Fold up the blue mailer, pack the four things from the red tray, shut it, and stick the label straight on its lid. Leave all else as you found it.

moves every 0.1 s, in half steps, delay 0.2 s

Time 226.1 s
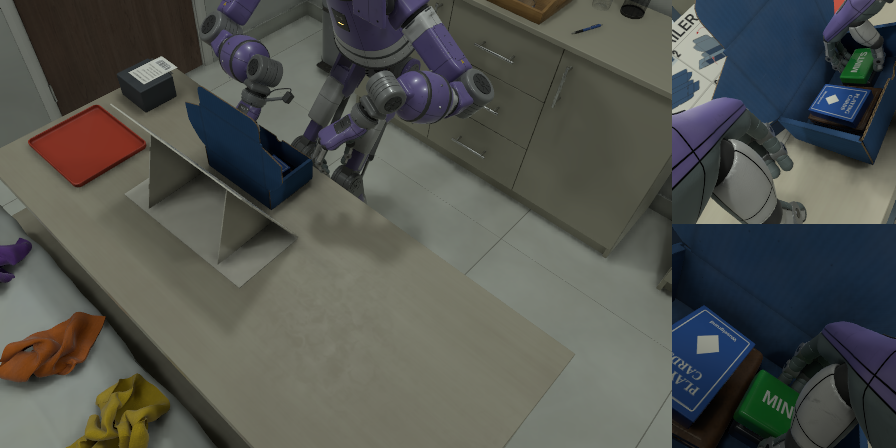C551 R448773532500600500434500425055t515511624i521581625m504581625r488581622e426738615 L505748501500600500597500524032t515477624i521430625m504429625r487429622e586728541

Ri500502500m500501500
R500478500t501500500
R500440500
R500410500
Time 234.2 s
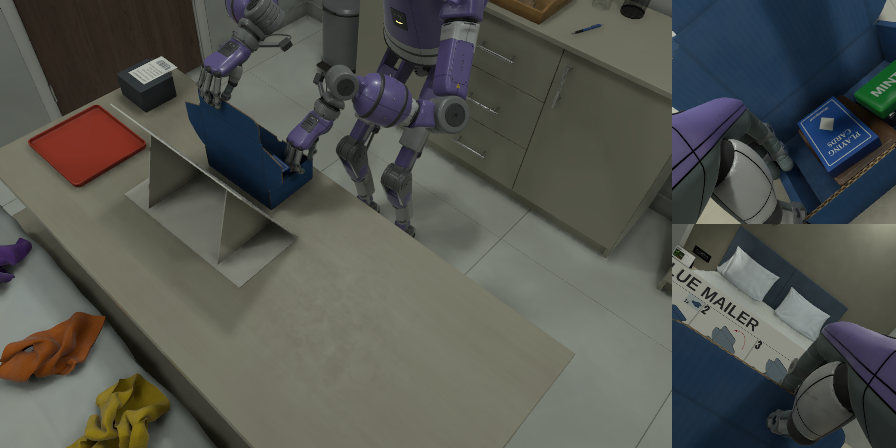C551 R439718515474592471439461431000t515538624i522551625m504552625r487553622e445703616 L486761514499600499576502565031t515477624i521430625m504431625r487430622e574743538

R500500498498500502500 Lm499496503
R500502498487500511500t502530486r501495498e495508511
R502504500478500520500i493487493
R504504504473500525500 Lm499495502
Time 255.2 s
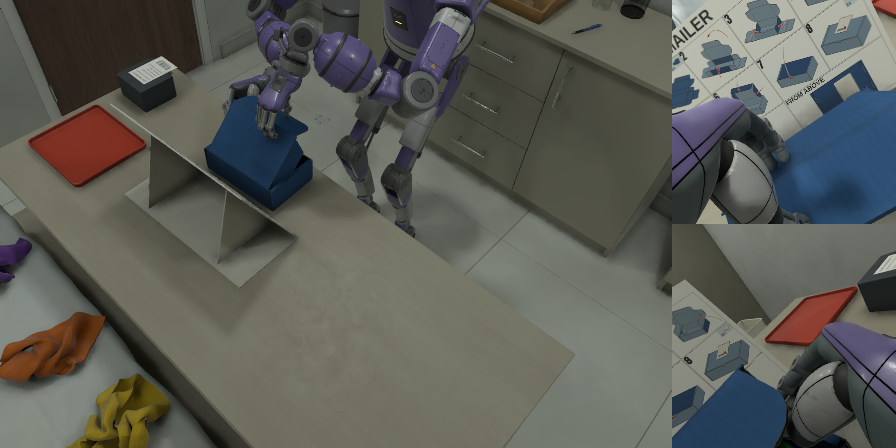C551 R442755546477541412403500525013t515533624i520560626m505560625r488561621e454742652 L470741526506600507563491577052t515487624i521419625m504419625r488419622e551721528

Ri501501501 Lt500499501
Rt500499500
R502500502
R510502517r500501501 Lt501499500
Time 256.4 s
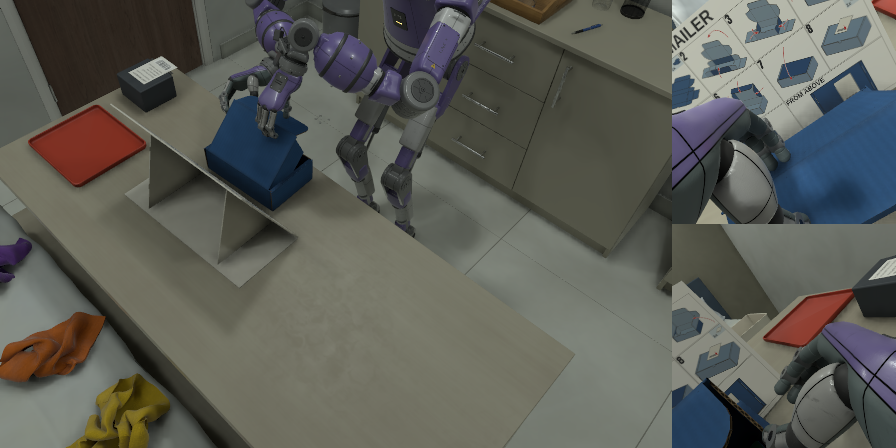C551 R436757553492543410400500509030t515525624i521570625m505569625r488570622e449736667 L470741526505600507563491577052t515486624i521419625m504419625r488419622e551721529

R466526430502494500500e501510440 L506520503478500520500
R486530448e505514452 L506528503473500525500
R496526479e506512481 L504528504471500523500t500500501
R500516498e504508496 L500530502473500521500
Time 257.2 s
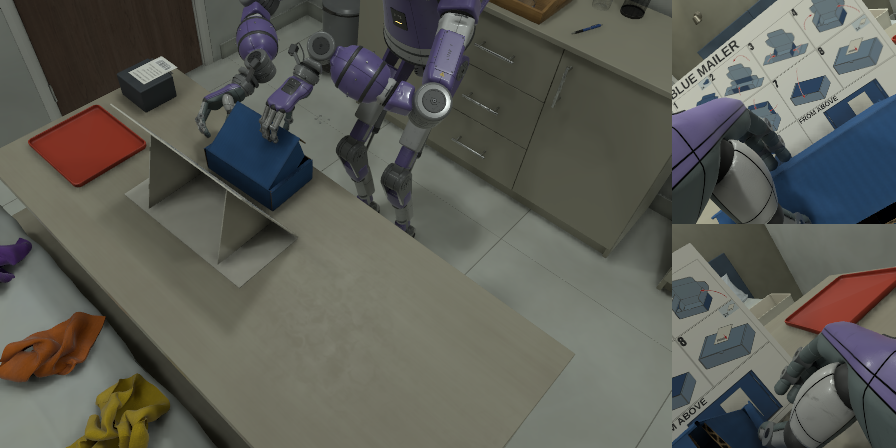C551 R428763542499544410400500502029t519525624i521570625m505569625r488570622e449737658 L470749525482596477561529574054t515488625i521419625m504419625r488419622e563731530

Rt493499500 L498528498489500509500t500497499
Rt492499500 L502528502485500512500t500496499
Rt491498500 L506526505482500514500t500498500i500501501m500501500r500502500e523518509
L504518504489500511500t501494500i500504500m500503500r500506500
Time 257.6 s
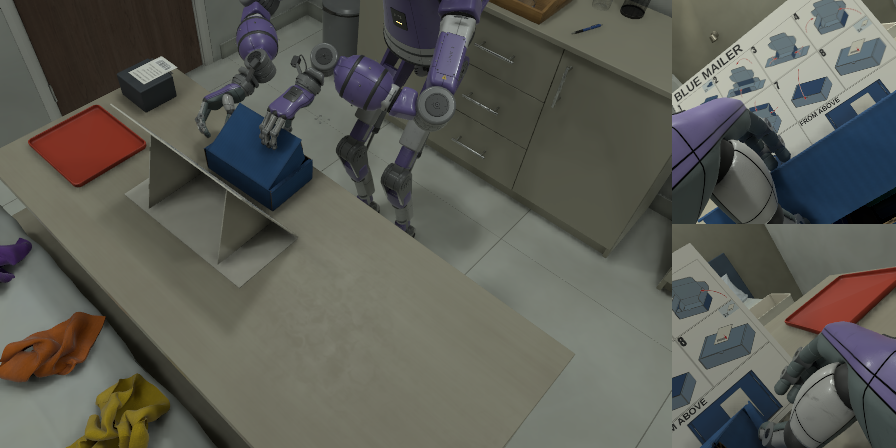C551 R428763542499544410400500502030t518525624i521570625m505569625r488570622e449737658 L469754524475592469558540571055t514489624i521419625m504419625r488419622e566734532

Rt491498500 Lt501493500i500505500
Rt490498500 Li500505499r500504500
Lt501492499m500503499r500501500
Rt490498499 L500506498
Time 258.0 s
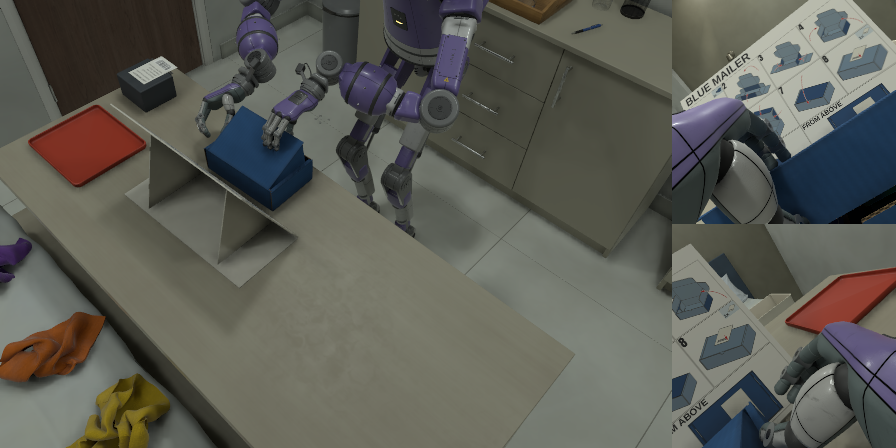C551 R428762542499544410400500502030t518525625i521570625m505569625r488570622e449737658 L470755525470588464556547568053t515488624i521421625m504420626r488423622e568736532

R500506498t489498499 L502502502502500496500t501494500
R500496498 L509494511511500489500t501497500i499503500m500502500
R496484502t489498499 L514490516520500484500t500498500i499502500m500502500
R487474511 L513494513527500479500t500499500m500502500
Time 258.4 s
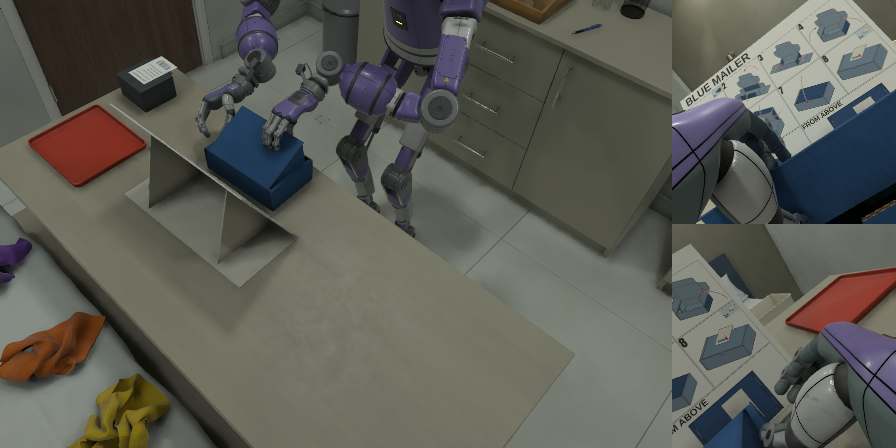C551 R428762541499544410400501502030t515525624i521570625m505569625r488570622e449737658 L470755526473591467558543570052t515487624i521420625m504420625r488422622e568735532

R477464528t495499500 L507500509529500475500t500499500i500502500
R466454555t505501501e474456555 L503506506529500475500
R461448576t508501501e473440576 L503512506527500477500
R459438582e477432582 L503518506525500479500i500498500m500501500r500495500
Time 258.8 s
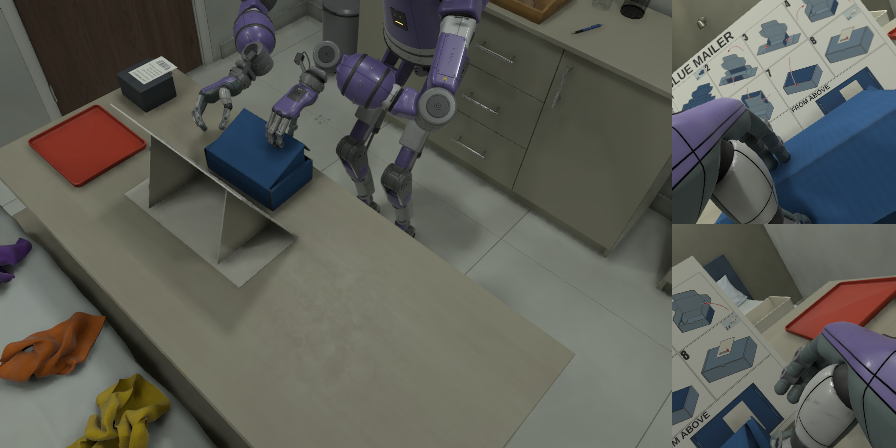C551 R425756546498544410400500502032t506523624i521570625m505569625r488570622e445731665 L473755528486598483562521575053t515488624i521421625m504419626r488424622e563733531

R466442567t504501500e484440567 L504522504520500484500i500498500m500502500
R482466536e492464537 L504528502511500491500
L502526500
L502522500m500503499
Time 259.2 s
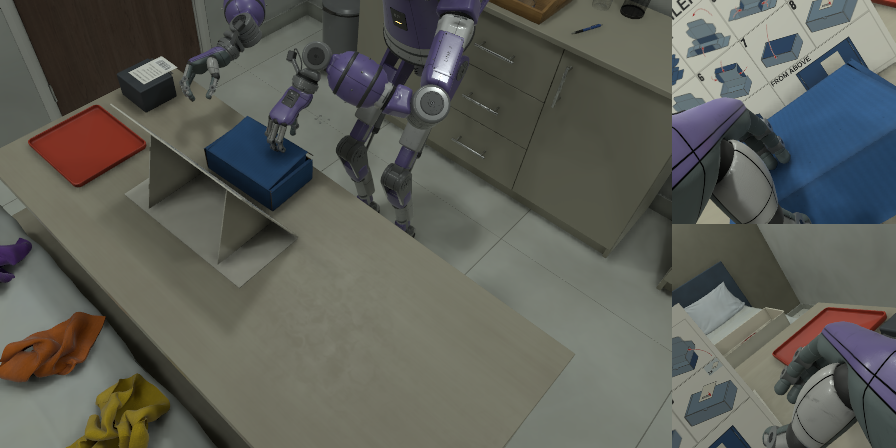C551 R417744561498544410400500502031t514524624i521570625m505569625r488570622e442719678 L474758530500600500564501577053t515487624i521420625m504418626r488419622e561732531

L504520502
R498502500 L504518502m500502500
L502516500
Lm500503501
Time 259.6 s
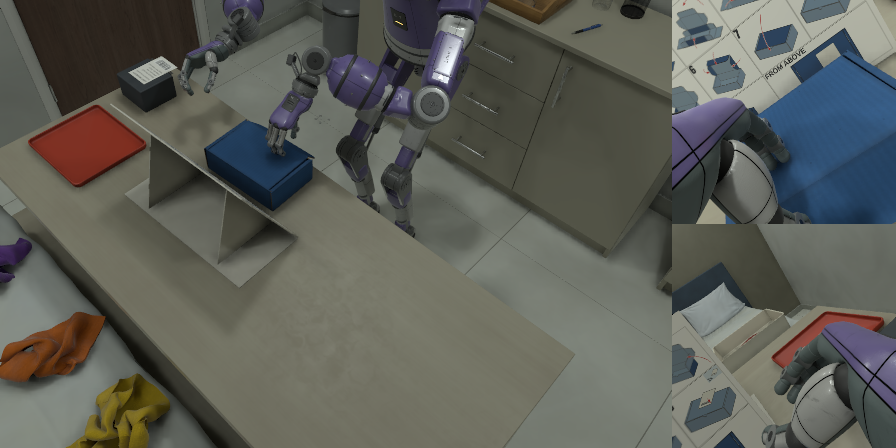C551 R417744561498544410400500502030t515524624i521570625m505569625r488570622e442719678 L474760530499600499564502577053t515487624i521419625m504419625r488419622e561733532

hold
Li501500501
hold
Lm500502501
R496500498
Lm500502501
hold
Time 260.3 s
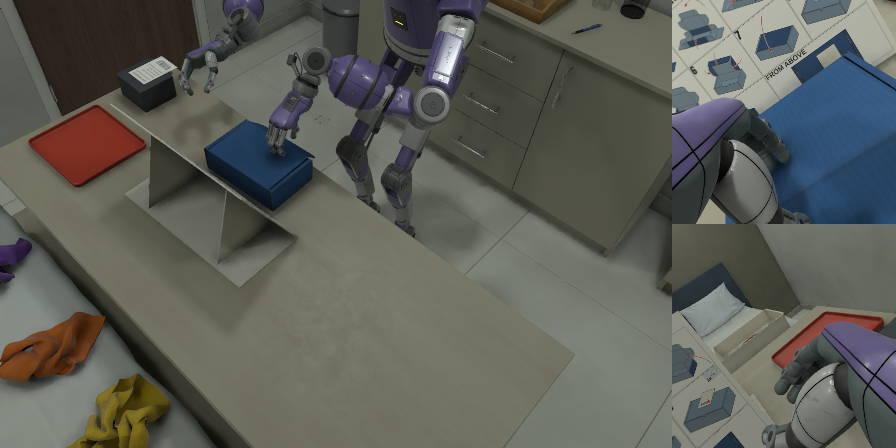C551 R417744561498544410400500502030t515524624i521570625m505569625r488570622e442719678 L474760530498600498564502577052t515487624i521420625m504420625r488419622e561733532

hold
R500502500 L504506500i501499500e498492496
L504494498
L502482496
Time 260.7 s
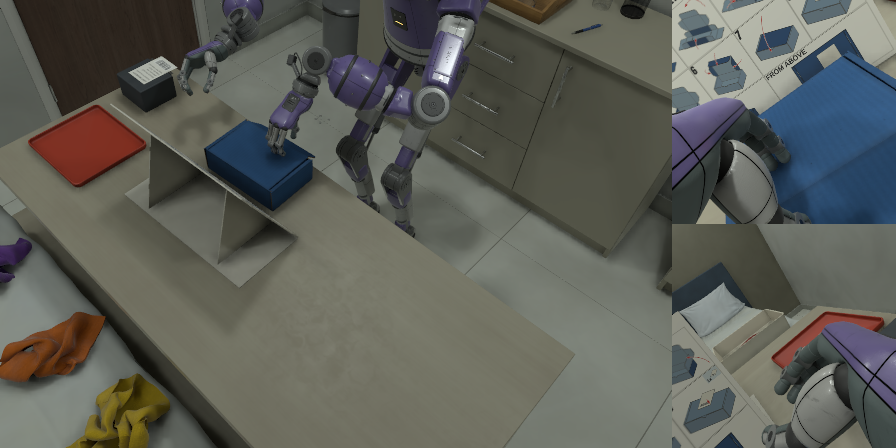C551 R417744561498544410400500502030t515524624i521570625m505569625r488570622e442719678 L474760530499600499564502577052t515487624i521420626m504419625r488419622e561732531

L496470496i499500500
L493466493m500499500
L489466487m500498499
L486466482502500498500
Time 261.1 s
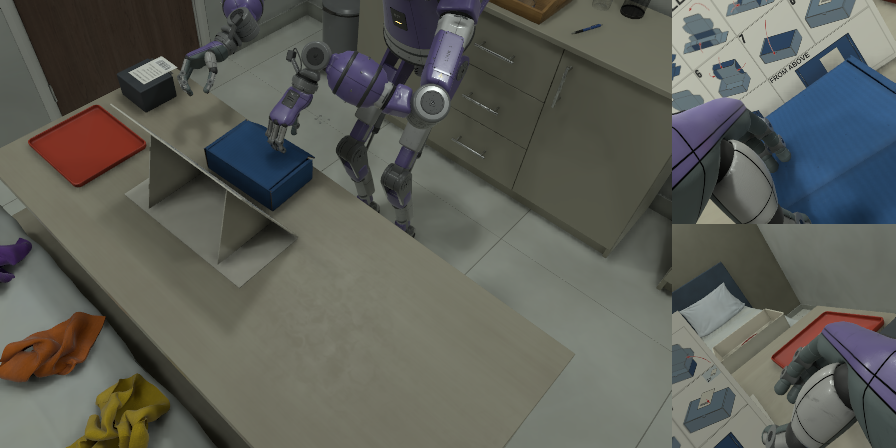C551 R417744561498544410400500502030t515524624i521570625m505569625r488570622e442719678 L474754529500600500564500577051t515487624i521419626m504421626r488419622e560730530

L484468480504500496500
R500500500 L482472478
L484472482502500498500
L496448498
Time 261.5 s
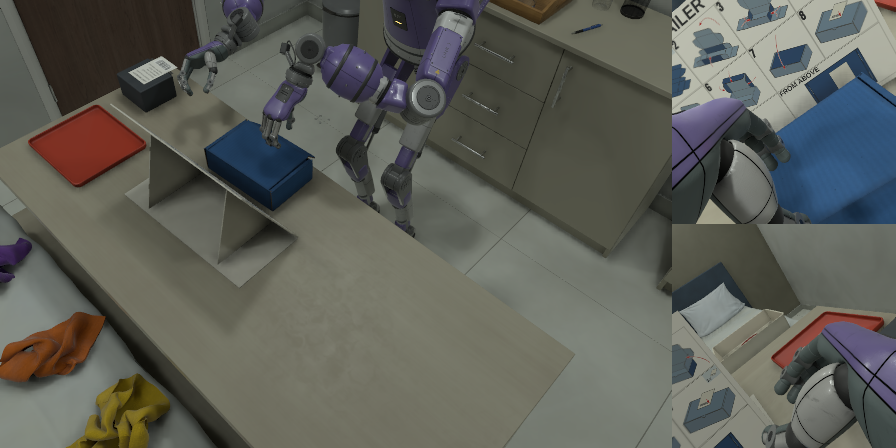C551 R416744561498544410400500502030t515524624i521570625m505569625r488570622e442719678 L470748525502600502564497577052t515487624i521419626m504420625r488419622e555725529

L511426513498500502500
L513444513
L506478505
hold
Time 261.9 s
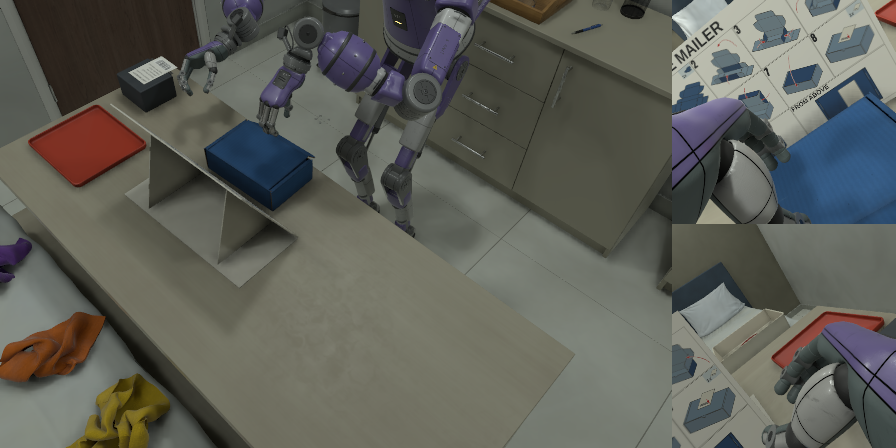C551 R417744561498544410400500502030t515524624i521570625m505569625r488570622e442719678 L471737526501600501564498577052t515487624i521419626m504420625r488419622e553721528

hold
hold
hold
R505508491 L511512513489498509500t500506500i500495500m500494500r500495500e521512496
R510516479 L521524525478498518500t500509500i500491500m500491500r500491500
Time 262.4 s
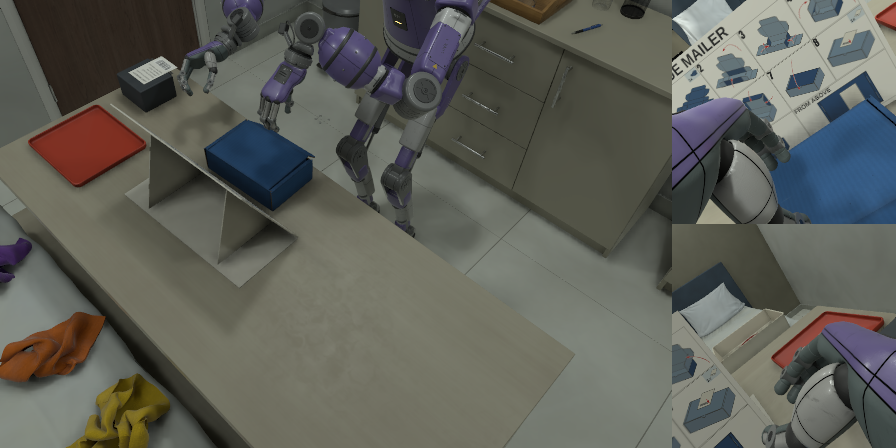C551 R417744561498544410400500502030t515524624i521570625m505569625r488570622e442719678 L471736526501600501564498577052t515487624i521419626m504420625r488419622e553720528

R515518476 L527528531473500521500
R515518476 L527528531473502523500
R513520477 L525528531475500521500
R515520476 L525530531473500521500
